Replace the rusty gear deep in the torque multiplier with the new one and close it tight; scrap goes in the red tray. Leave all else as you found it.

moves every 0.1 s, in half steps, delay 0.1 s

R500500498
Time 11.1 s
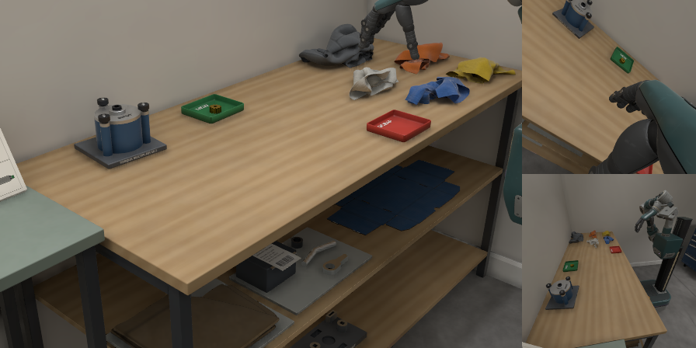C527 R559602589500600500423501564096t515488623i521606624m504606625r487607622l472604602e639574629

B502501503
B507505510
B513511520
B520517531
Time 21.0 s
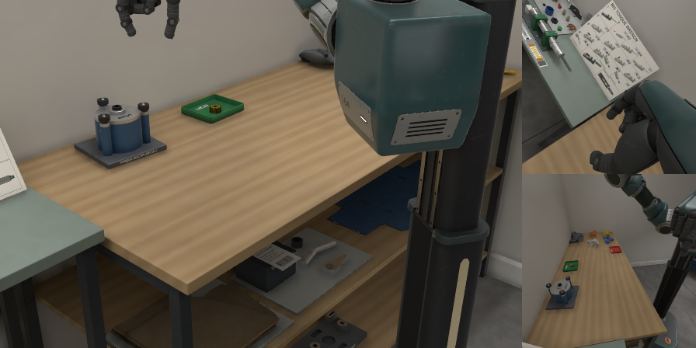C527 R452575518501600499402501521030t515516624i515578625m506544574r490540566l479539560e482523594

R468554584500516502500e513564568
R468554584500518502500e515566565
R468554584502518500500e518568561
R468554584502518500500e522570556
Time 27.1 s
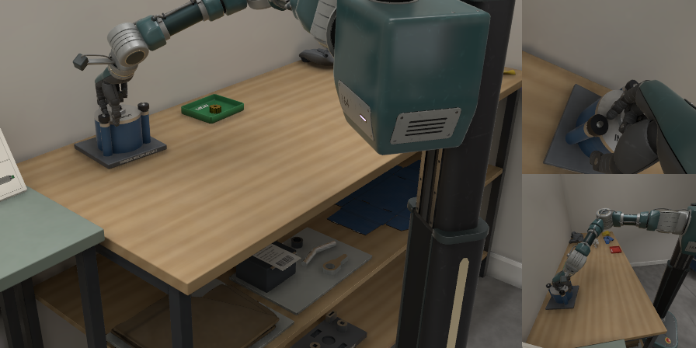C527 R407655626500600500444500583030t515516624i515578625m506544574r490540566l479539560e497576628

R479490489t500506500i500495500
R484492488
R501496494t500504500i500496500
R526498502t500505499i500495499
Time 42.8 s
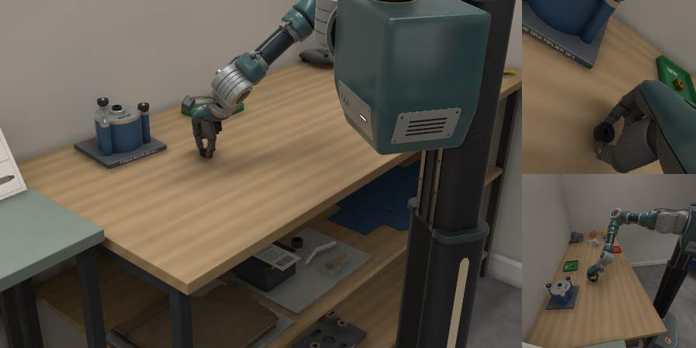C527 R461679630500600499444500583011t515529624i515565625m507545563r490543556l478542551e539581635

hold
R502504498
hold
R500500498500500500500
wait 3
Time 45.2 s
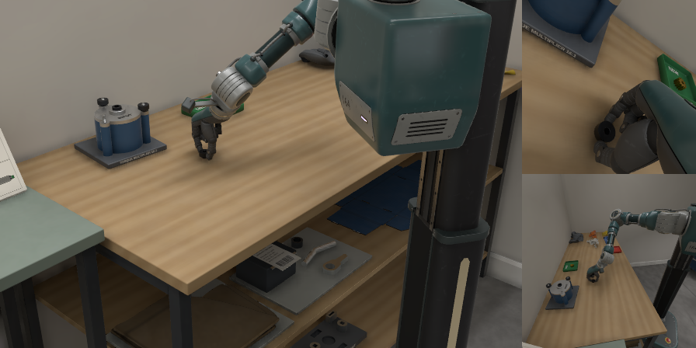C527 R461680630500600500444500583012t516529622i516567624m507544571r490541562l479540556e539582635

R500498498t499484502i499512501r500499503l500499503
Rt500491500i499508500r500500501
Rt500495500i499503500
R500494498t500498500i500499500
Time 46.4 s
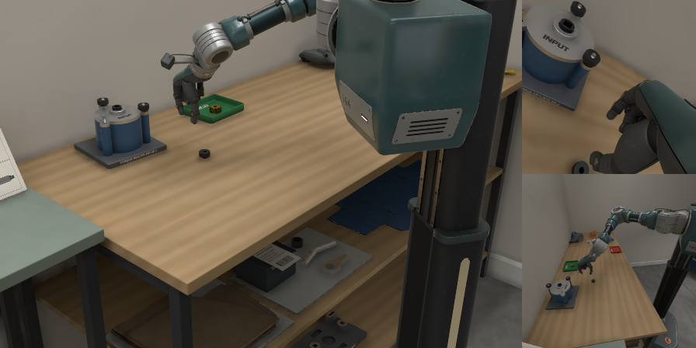C527 R449654635500600500444500583030t515516624i515578625m507544574r490540566l479539560e541578635

R411458530500500500500e429504502
R409476532e420502497
R420492525
R441498518
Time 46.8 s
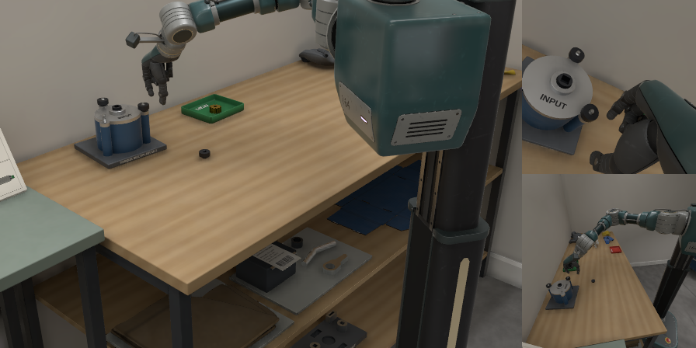C527 R430647642500600500444500583030t515516624i515578625m507544574r490540566l479539560e527579636

R472500510
hold
R504498499
hold
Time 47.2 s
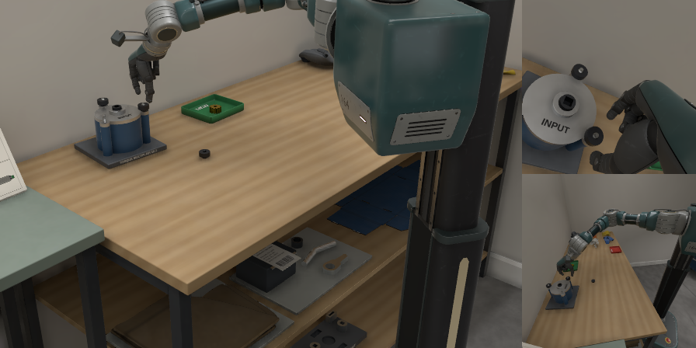C527 R424647644500600500444500583030t515516624i515578625m507544574r490540566l479539560e519578635

hold
R502502498i500499500
R502512498t500505500i500495500
R502524500i500495500
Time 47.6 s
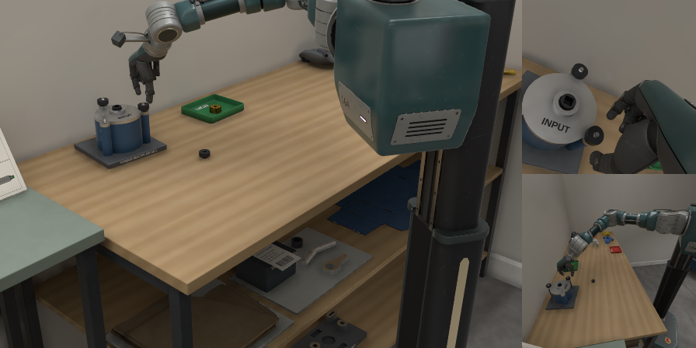C527 R424648644500600500444500583030t515516625i515577625m507544574r490540566l479539560e519578635

R500530500t500505500i500494500
R506528499t500501500i500499500
R524516499t500505499i501494499m500500499l500500499
R538502499t500502500i500498500m499500500l501500500
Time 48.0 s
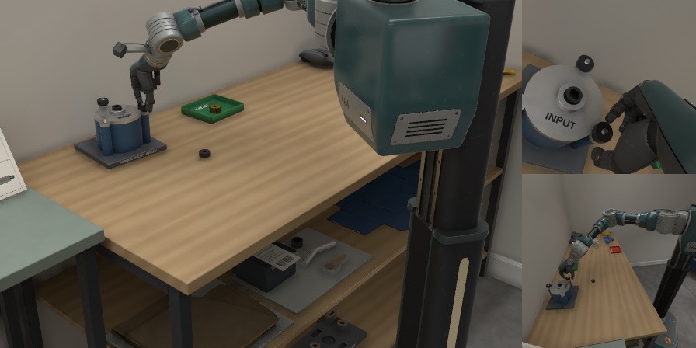C527 R424654644500600500444500583022t515521625i515572625m507544574r490540566l479539560e517578634

R511498479t500504499i500495499
R476498458t501511498i502488498m500500498r500501498l500500498
R469498449t500500501i501499500m500500501r500500501l499500500
R478498453t500497501m500500501r500500501l500500501
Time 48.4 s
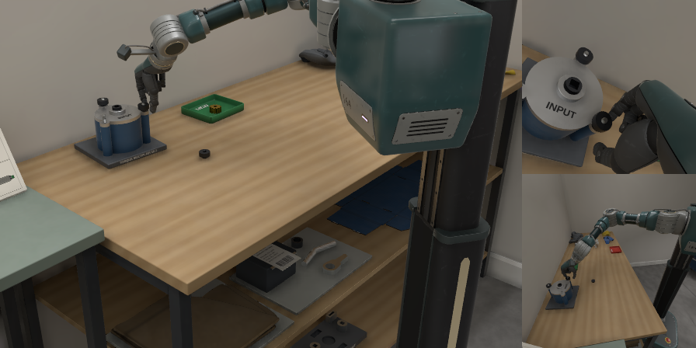C527 R426654642500600501445499584017t516529623i513577626m506544573r490540565l479539559e519578635

R473498490i502488499
R466498540i501484498l501500500
R495498564i500494499
R532500561i499500500
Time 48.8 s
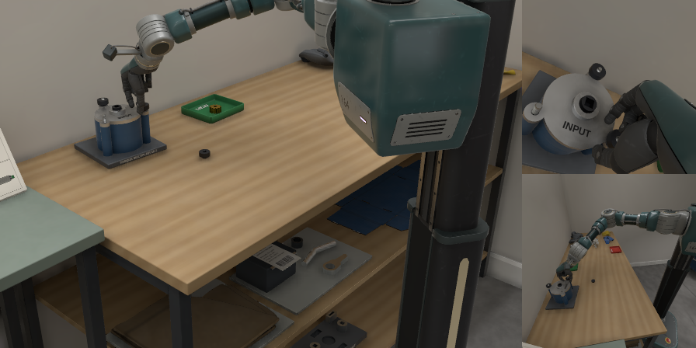C527 R419654642500600500443500582017t515524624i516568625m506543574r490540566l479539560e512578633

R534496549i499503501
R519498537t494506499
R525500493t495512498i500501500e520504501
R536500446t498509499e532506502
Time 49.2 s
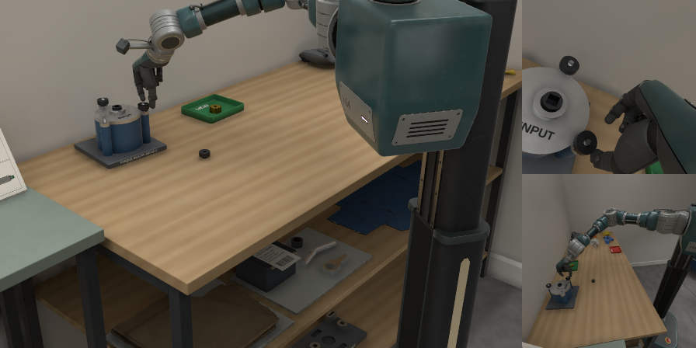C527 R424654652500600500444500583021t515520625i515570626m506543574r490540566l479539559e518578634

R512496431t500502500
R474496438t501499500
R471500449
R480500459i502491499
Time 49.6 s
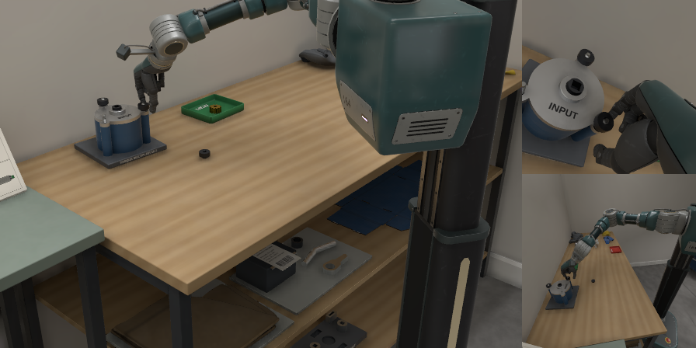C527 R425653641499600500445499583023t514524624i513581626m506544574r490540566l479539559e519578635

R478498499i502484499
R470498544i501485499
R495498564i500495500
R530500559i500501500
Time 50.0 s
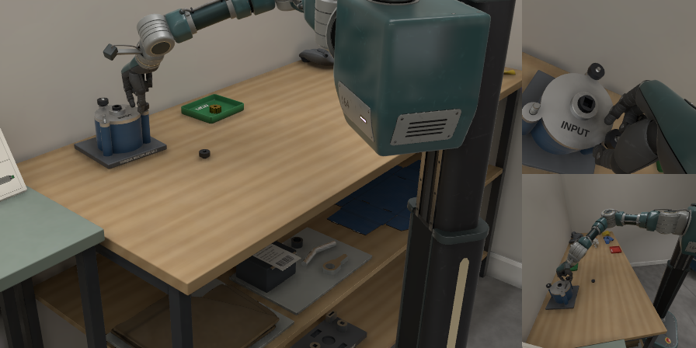C527 R419654643500600500443500582017t515524624i515567625m506544574r490540566l479539559e513578633

R532498547i500503500
R521498537
R527498496t496512499
R537500449t499509499
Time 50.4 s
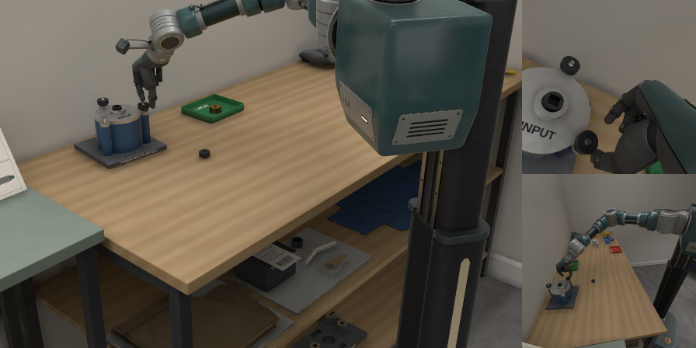C527 R424653651500600500444500583021t515521624i516570625m506544574r490540566l479539559e518578634

R512498431t500502500
R474496438t501499500
R471498449
R480498459i502491499
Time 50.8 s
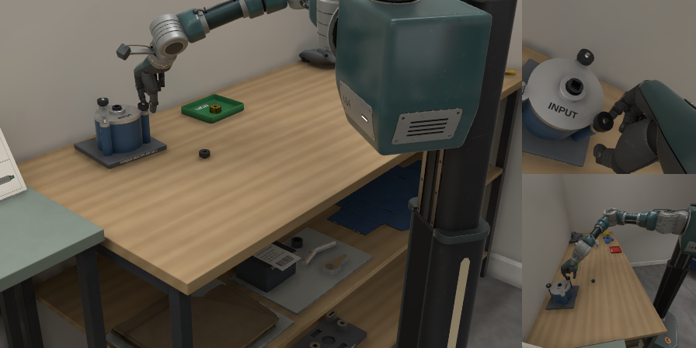C527 R425653641499600500445499583023t515525624i513581626m506544574r490540566l479539559e519578635

R476498499i502484499
R468498544i501484499
R495498564i500494500
R530500559i500501500e532502504
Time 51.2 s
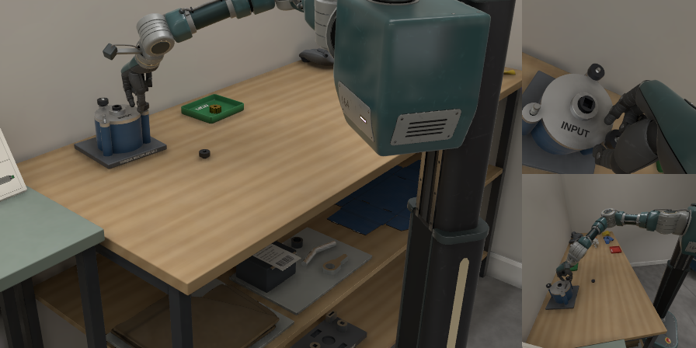C527 R419653643500600500443500582016t515524624i516567625m506544574r490540566l479539559e513578633

R534498547t499500500i499503500e530504504
R521500537t494506500e514504502
R527500498t495511499i500502500e520502503
R535500448t499509499i500501500e530502504
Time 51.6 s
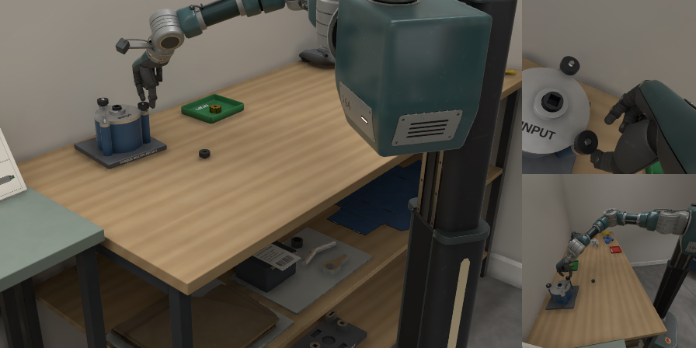C527 R424653651500600500444500583021t515520625i515569625m506544574r490540566l479539559e518578634

R512496431t500502500
R474496438t501499500
R471498449
R482498459i502491499
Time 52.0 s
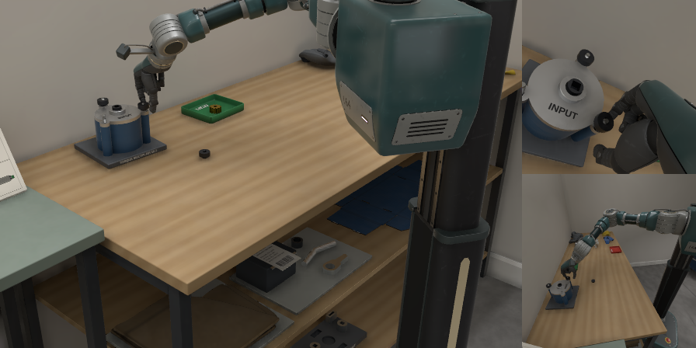C527 R425653641499600500445499583023t514524624i513581626m506544574r490540566l479539559e519579635

R476498499i502484499
R468498544i501484498
R495498564i500494499
R530500559i500501500
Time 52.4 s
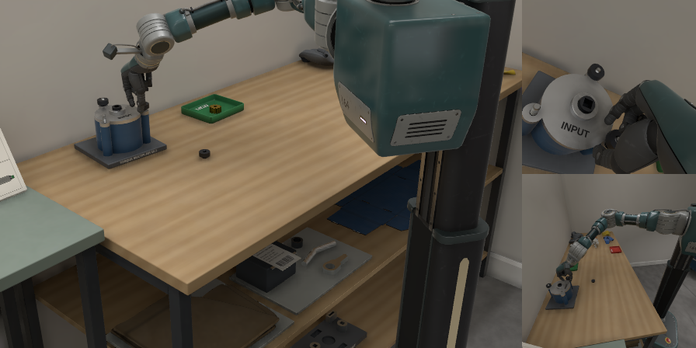C527 R419653643500600500443500582017t515523624i515567625m506544574r490540566l479539559e513579633

R534498547i500503501
R519500539t494507499i500503501
R514500500t496512499
R516500458t499509499
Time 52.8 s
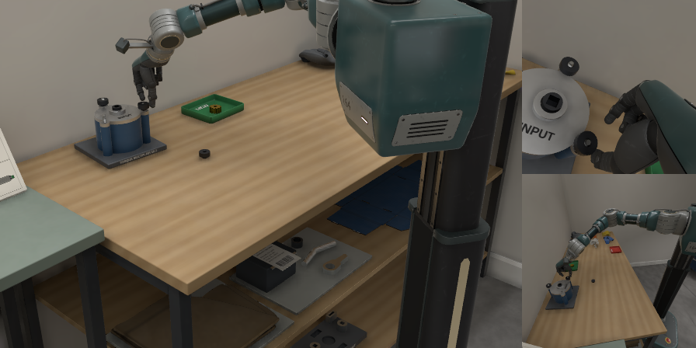C527 R424653652500600500444500583021t514521624i516570625m506544574r490540566l479539559e518578634

R507496452t500502500
R490496470t501499500
R488498486
Rt501498500
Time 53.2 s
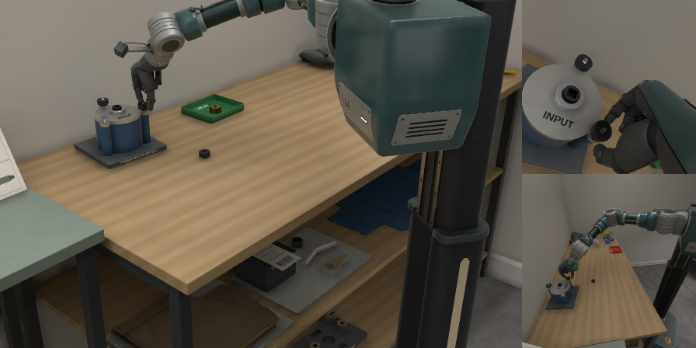C527 R424653644500600500444500583017t514525624i516570625m506544574r490540566l479539559e518578635

hold
hold
R526498502
R542498500
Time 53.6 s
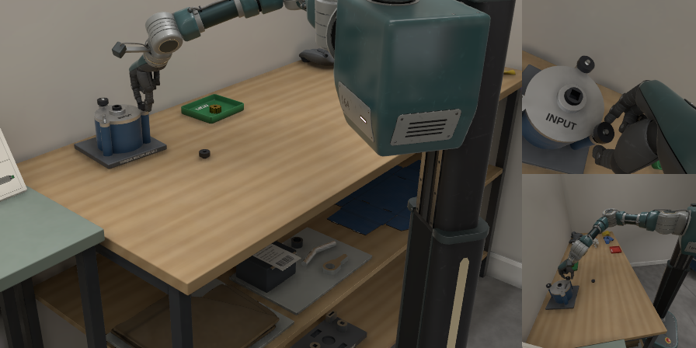C527 R424653644500600500444500583019t515523624i516570625m506544574r490540566l479539559e517578634

R515498480
R474498458
R468500451
R480500457i502492499
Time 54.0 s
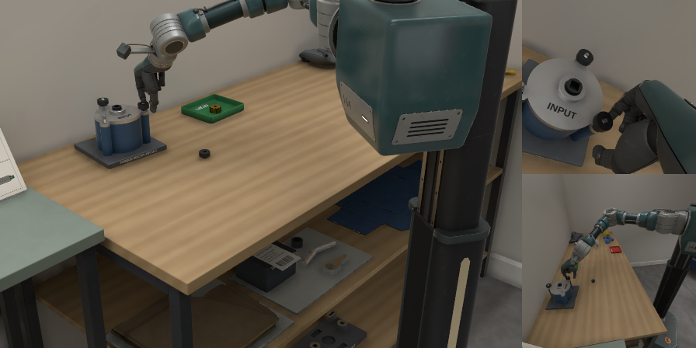C527 R427653642500600500445500583022t515523624i513578626m506544574r490540566l479539559e519578635

R476498497i502485499
R468498542i501484498
R495498564i500493499
R530498561i499500500
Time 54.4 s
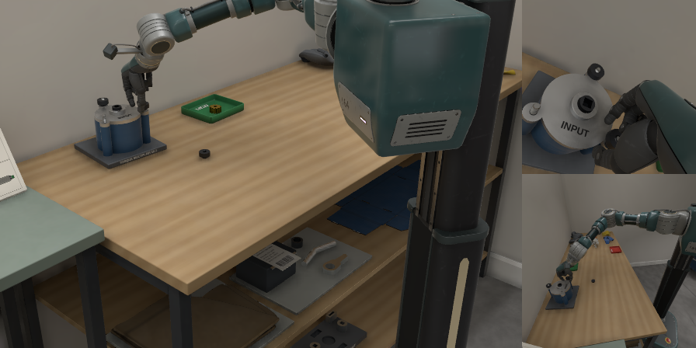C527 R419653641500600500444500583018t515523624i516569625m506544574r490540566l479539559e513578633

R532496547i499503501
R521498535t494507500
R525500493t496512499
R535500448
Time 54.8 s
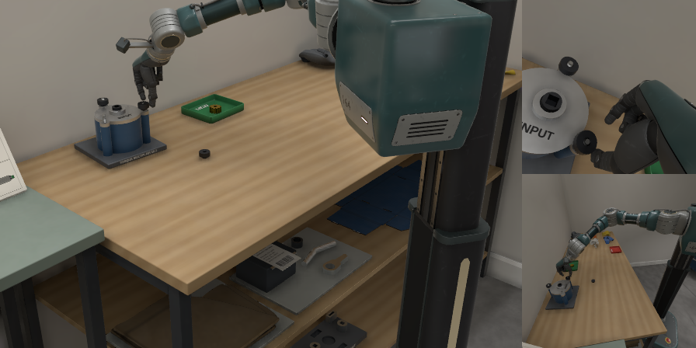C527 R424653651500600500444500583023t515519625i515570626m506544574r490540566l479539559e518578634

R512498431t500501500
R474496438t501499500
R471500449
R480500459t501499500i502491499
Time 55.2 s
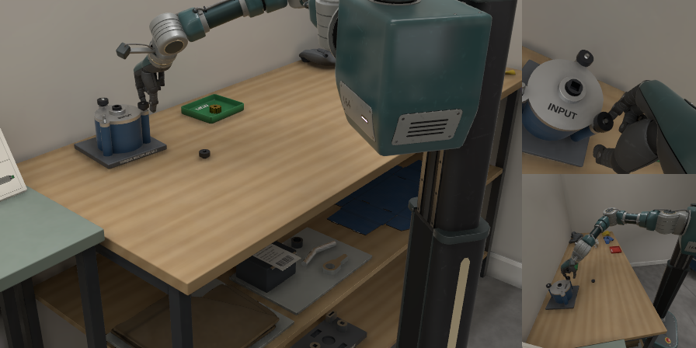C527 R425653641499600500445499583023t514524624i513581626m506544574r490540566l479539559e519577635

R476500499i503484498
R470498544i502484498
R497498564i500494499
R530500559i499501501
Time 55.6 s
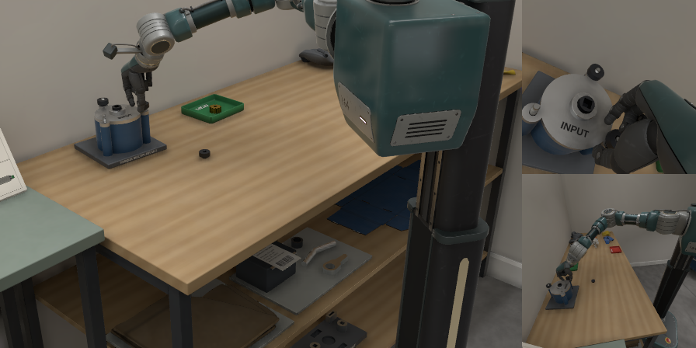C527 R419653643500600500443500582017t515523624i516567625m506544574r490540566l479539559e513578633

R532498547i499503501
R521500537t494507499
R527500496t496512499i500501500
R535500448t499509499
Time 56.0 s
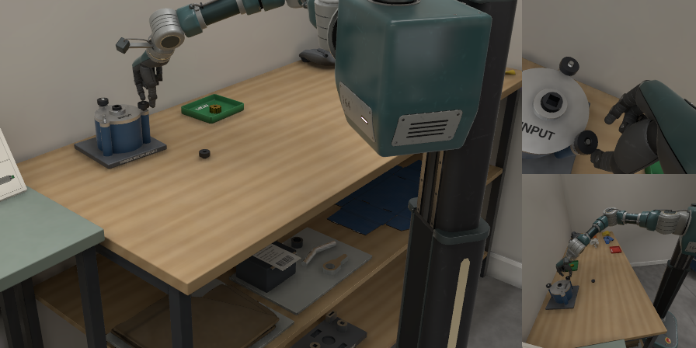C527 R425653651500600500444500583021t514521625i515570626m506544574r490540566l479539559e518577634

R512496431t500502500
R474496438t501499500
R471500449t501498500
R480500459t501498500i502491499
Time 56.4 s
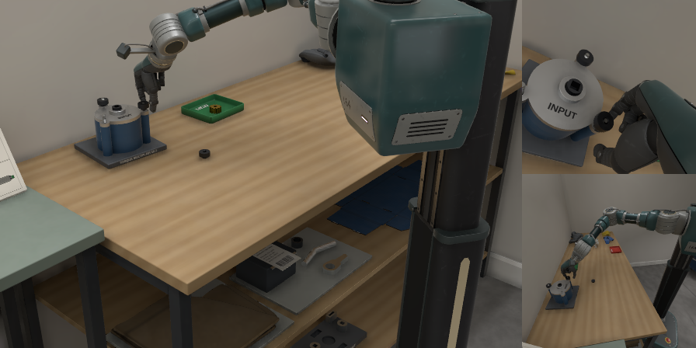C527 R425653641500600501445499583022t514525624i513581626m506544574r490540566l479539559e518577635

R476500499i502484499
R468498544i501483498
R495498564i501493499
R530498559i500501500
